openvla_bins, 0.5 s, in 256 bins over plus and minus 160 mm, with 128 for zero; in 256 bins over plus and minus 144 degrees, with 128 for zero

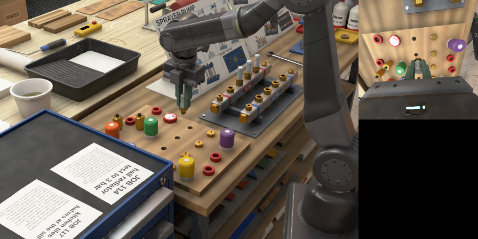R 12 -49 1431, -1 85 52, 82 31 -49, 16. Base. Camera 846, 0 -85 -53

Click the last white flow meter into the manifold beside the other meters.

187 82 187 128 128 128 20 128 128 128
